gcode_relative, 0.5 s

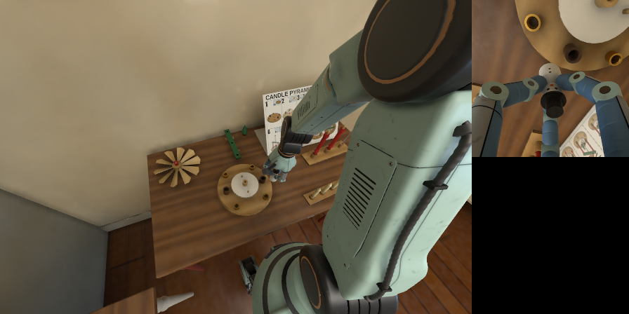R 312 -78 126, 3 4 -100, 99 -14 2, 14, tips 0 -13 145, 14 8 146, -13 8 146. Base. Camera 40 186 725, 55 -19 -81, -33 -94 0

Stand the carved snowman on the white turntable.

G91 G1 X-2.0 Y32.1 Z3.4 A-0.4 B-1.3 C20.2 S0.0
